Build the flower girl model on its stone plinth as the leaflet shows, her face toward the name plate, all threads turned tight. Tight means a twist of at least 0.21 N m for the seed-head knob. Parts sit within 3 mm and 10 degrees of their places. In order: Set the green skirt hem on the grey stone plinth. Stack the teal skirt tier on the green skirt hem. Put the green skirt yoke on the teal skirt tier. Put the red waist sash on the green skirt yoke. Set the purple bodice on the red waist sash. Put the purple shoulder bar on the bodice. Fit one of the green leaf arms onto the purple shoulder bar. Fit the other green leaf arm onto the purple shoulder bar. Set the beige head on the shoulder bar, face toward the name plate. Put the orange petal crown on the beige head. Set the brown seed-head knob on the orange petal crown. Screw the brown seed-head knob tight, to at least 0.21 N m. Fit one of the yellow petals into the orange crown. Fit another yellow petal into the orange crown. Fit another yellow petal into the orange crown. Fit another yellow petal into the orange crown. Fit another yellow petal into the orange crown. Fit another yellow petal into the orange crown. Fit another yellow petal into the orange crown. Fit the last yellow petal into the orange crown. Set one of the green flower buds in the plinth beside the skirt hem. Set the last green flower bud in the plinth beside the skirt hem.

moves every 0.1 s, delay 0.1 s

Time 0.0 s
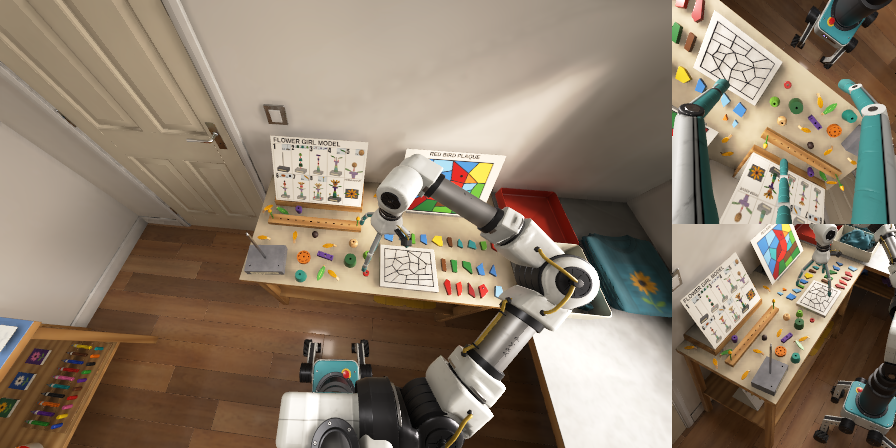C561 R537672322500600500400500502175t500404700i583548700m417548700e612614277

R499499499
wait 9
R499497499t500506500i495497500m505497500
R499495499t500512500i490494500m510494500
Rt500511500i490494500m510494500
Rt500511500i491495500m509495500
Rt500511500i490495500m510495500
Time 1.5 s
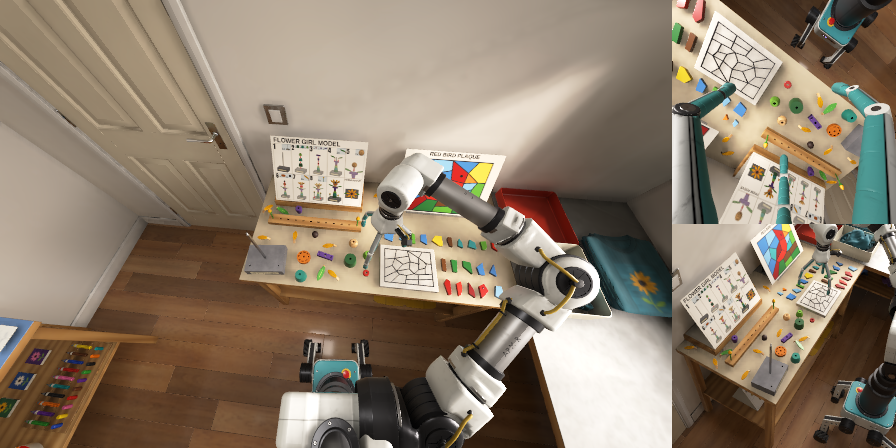C561 R537671323500600500400500502156t500416700i573542700m427542700e612614277

Rt500511500i491495500m509495500
Rt500511500i491495500m509495500
Rt500511500i491494500m509494500
Rt500511500i491494500m509494500
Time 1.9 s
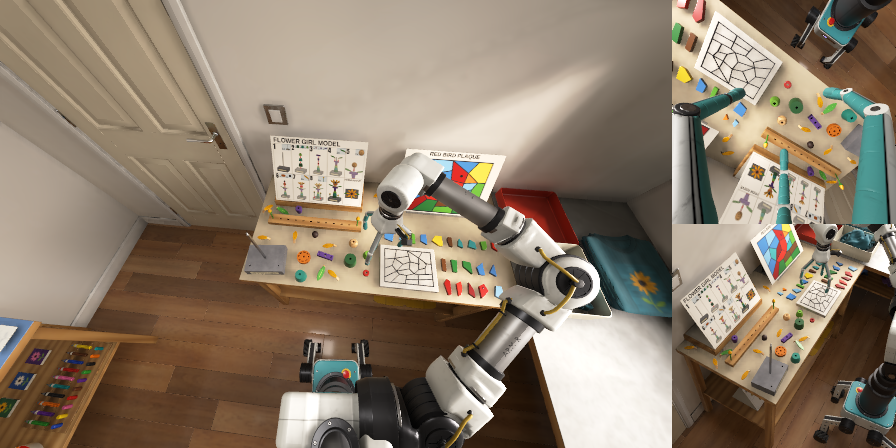C561 R537671322500600500400500502128t500430700i561536700m439536700e612614277

R498498498t500511500i490494500m510494500
Rt500511500i490495500m510495500
R498498498t500511500i490495500m510495500
R498498498t500512500i490494500m510494500
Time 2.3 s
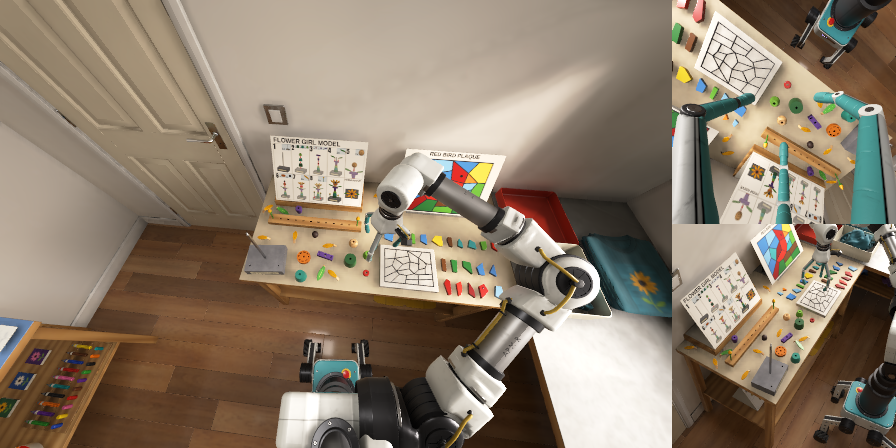C561 R537671322500600500400500502098t500446700i548528700m452528700e612614277

Rt500512500i490494500m510494500
Rt500505499i494497499m506497499
Rt500519496i476486495m524486495
Rt500501500i497498500m503498500 B501502500
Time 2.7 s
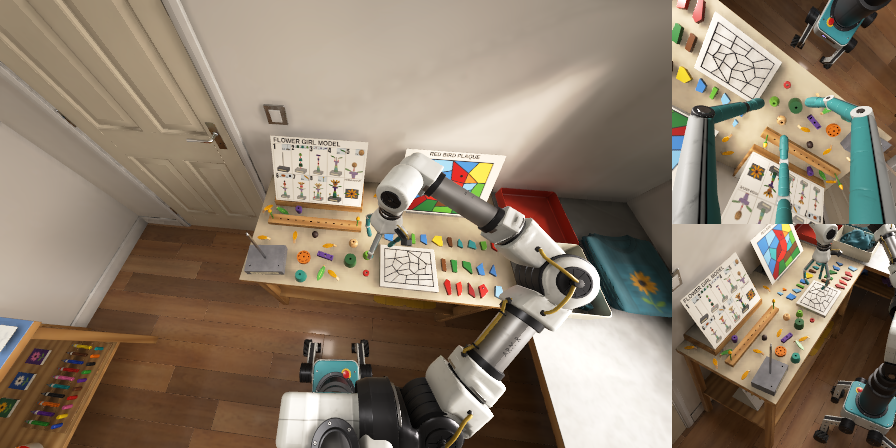C561 R537671322500600500400500502070t500460700i536521699m464521699e612614277

B502508499
B505518497
B509528496
B512538494
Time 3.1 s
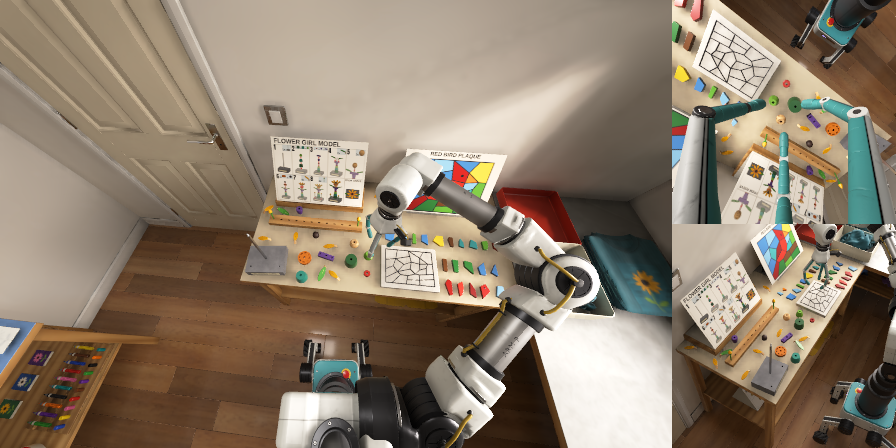C561 R535671322499600500400499502063t500461699i533519699m468519699e608613278

B514546493
B516552492
B518556492
B519560491
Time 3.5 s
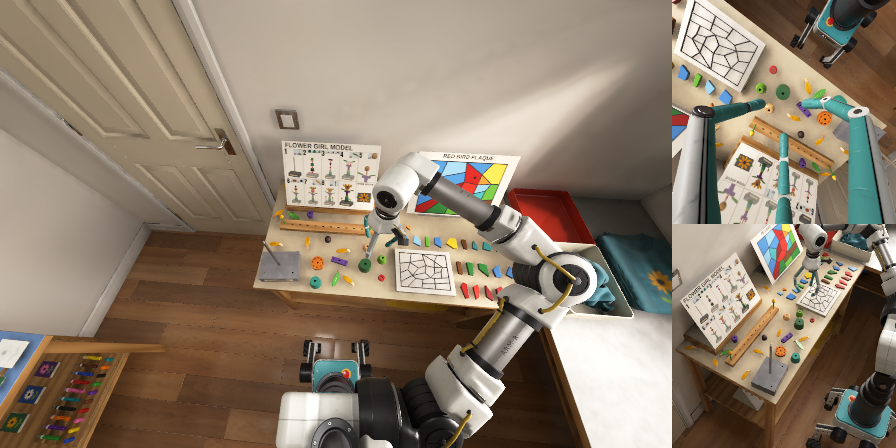C561 R534671322500600500400500502064t500461699i533519699m467519699e608613278

B519562490
B520563490
B520562491
B519560491
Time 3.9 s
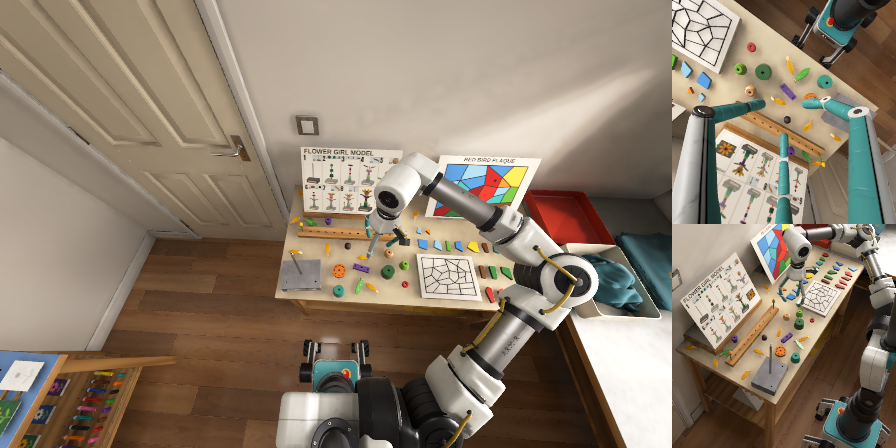C561 R536671322500600500400500502064t500461699i533519699m467519699e610613278

B517556492
B516551493
B514544494
B511535494
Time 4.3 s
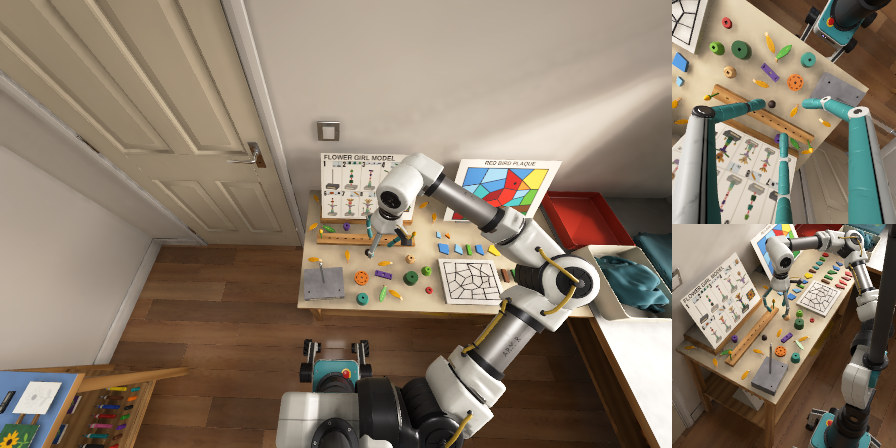C561 R537671322500600500400500502064t500461699i533519699m467519699e613614277

B508526496
B505517498
hold
hold
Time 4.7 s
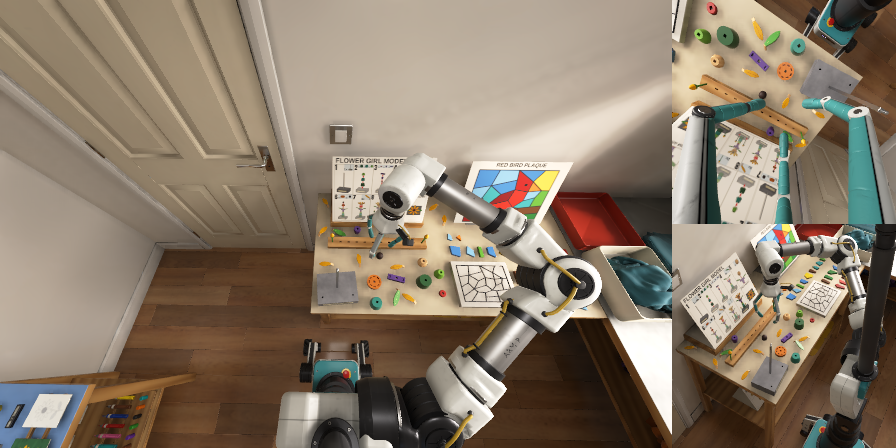C561 R539671322500600500400500502064t500461699i533519699m467519699e615614277

hold
hold
hold
hold
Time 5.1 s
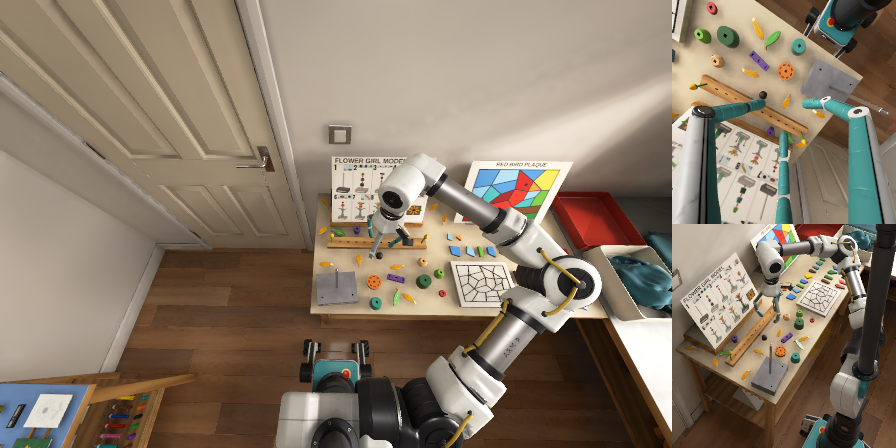C561 R538671322500600500400500502064t500461699i533519699m467519699e613614277

R503501497
R512505496500499500500
R530518492500498500500
R544531489
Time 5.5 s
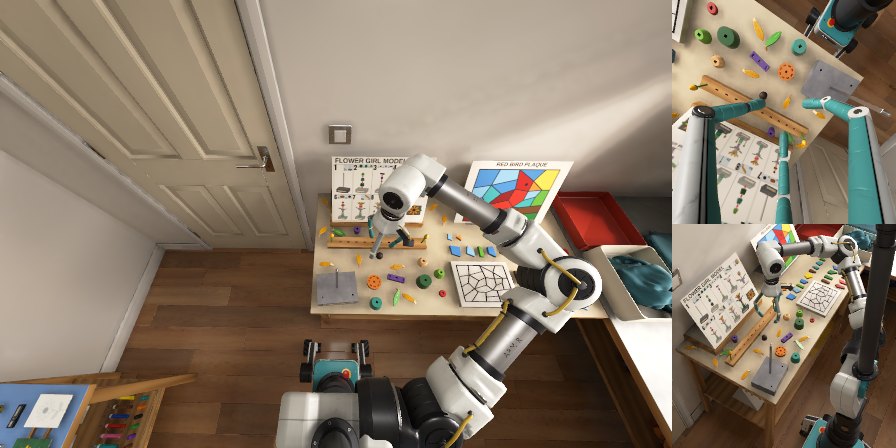C561 R539672322500600500400500501064t500461699i533519699m467519699e614615276

R553542487500498500500
R554546486500498500500
R553547486500498499500
R552547486500498499500e535535460
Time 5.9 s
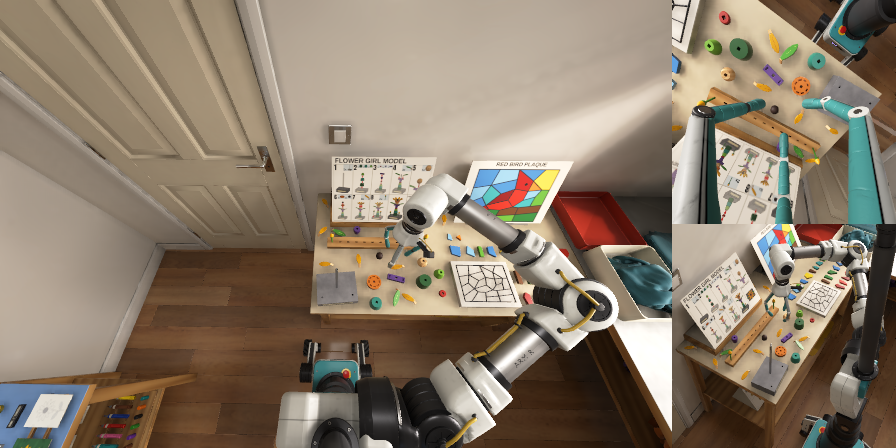C561 R556685318499600500400499499064t500461699i533519699m467519699e627626266

R552548487500498499500e532533457
R551549487500498499500e528532457
R550550487500498499500
R548550488500498499500
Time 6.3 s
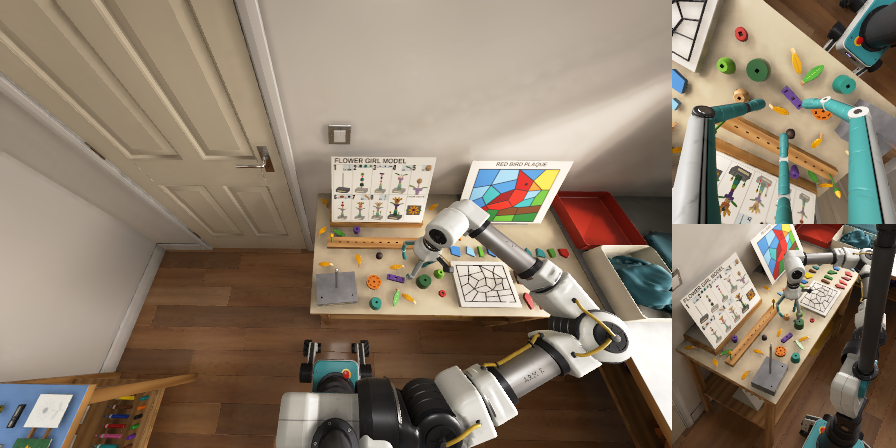C561 R575703313500600500400500496064t500461699i533519699m467519699e638637252

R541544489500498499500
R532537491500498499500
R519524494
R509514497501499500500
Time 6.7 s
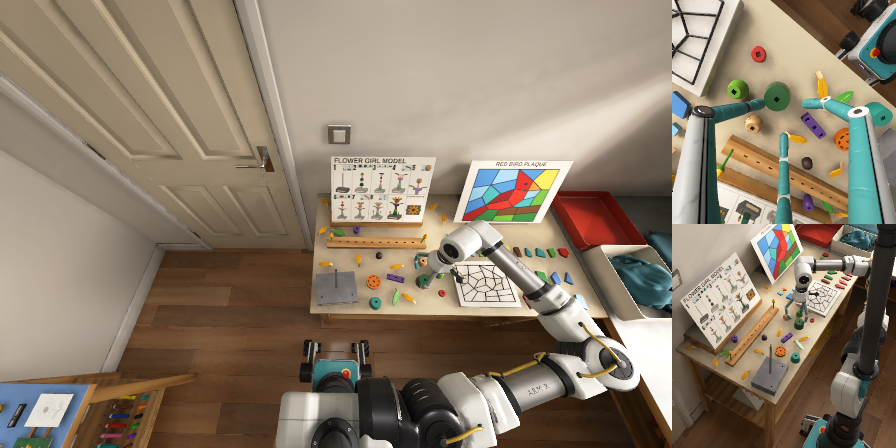C561 R590720310500600500400500494064t500461699i533519699m467519699e644648240

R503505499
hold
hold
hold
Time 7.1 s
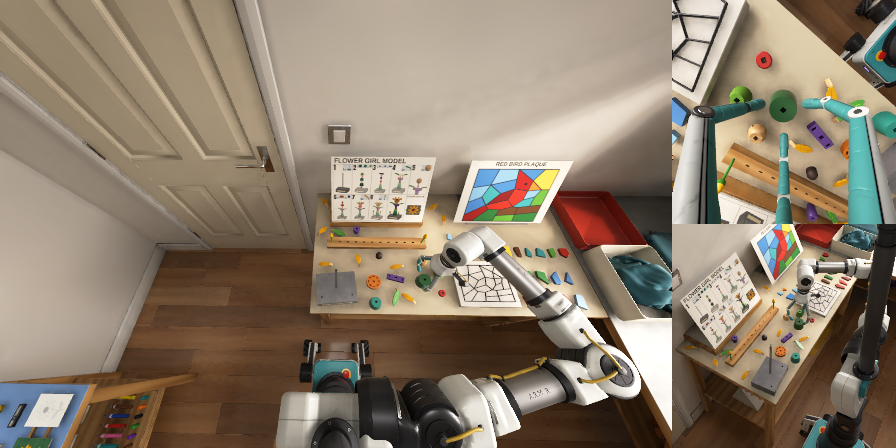C561 R593723310500600500400500493064t500461699i533519699m467519699e644649237

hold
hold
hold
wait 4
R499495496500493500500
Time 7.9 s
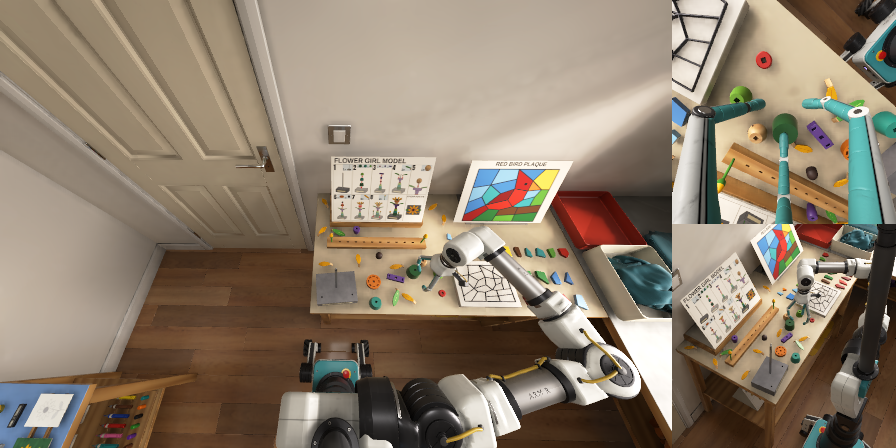C561 R593723310500600500400500493064t500461699i533519699m467519699e645649237

R497491492500484499500
R493489479500470499500
R488489467500459499500
R484492457500453500500
